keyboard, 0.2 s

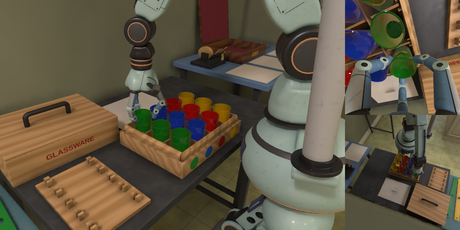R -81 374 718, 0 100 1, -100 0 0, 51, tips 0 -32 146, 30 18 146, -29 17 146. Base. Camera 482, 1 46 89, 100 -3 0

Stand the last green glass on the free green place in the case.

> f9 x15
